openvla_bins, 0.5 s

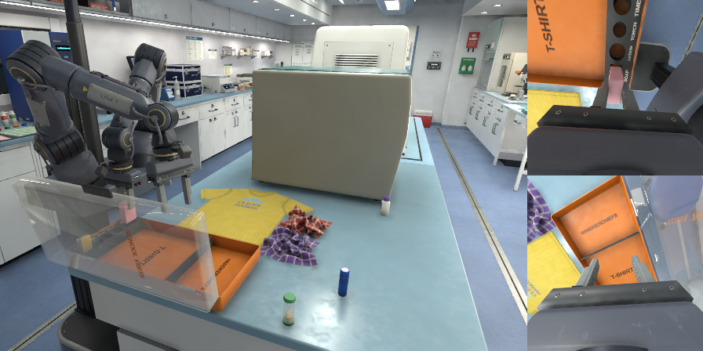R -225 73 852, 9 96 25, -67 25 -70, 60. L -451 96 1087, -1 94 34, -93 -14 34, 23. Base. Camera 579, 2 -94 -34

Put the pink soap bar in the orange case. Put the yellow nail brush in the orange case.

128 128 128 128 128 128 140 128 131 130 128 128 128 46 128 128 128
